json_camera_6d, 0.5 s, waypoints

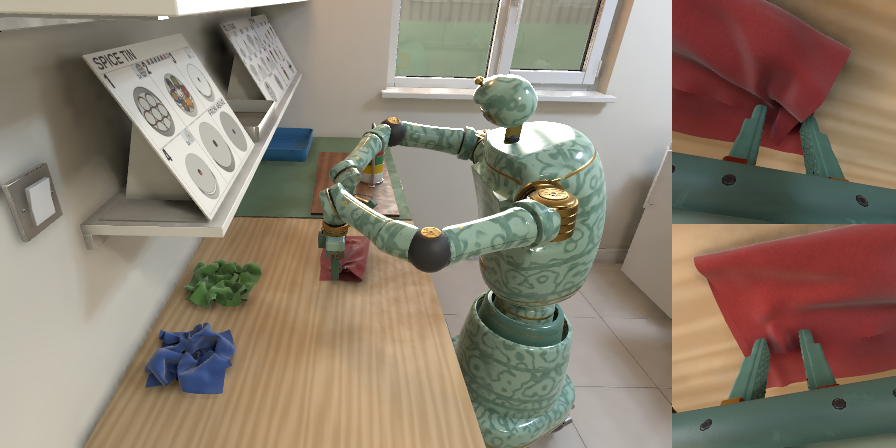R 21 46 1319, -3 88 47, -6 47 -88, 30. L -3 126 1166, -2 88 48, -1 48 -88, 35. Base. Camera 676, 2 -88 -47
{"right": {"position": [0.021, 0.046, 1.319], "rotation": [0.998, 0.055, -0.044, -0.065, 0.465, -0.883], "gripper": 0.030}, "left": {"position": [-0.003, 0.126, 1.166], "rotation": [1.000, 0.020, -0.004, -0.013, 0.477, -0.879], "gripper": 0.035}, "base": [0.000, 0.000, 0.000]}

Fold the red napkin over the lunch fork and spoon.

{"right": {"position": [0.020, 0.047, 1.320], "rotation": [0.997, 0.054, -0.046, -0.066, 0.466, -0.883], "gripper": 0.026}, "left": {"position": [-0.003, 0.125, 1.165], "rotation": [1.000, 0.015, 0.004, -0.004, 0.477, -0.879], "gripper": 0.026}, "base": [0.000, 0.000, 0.000]}
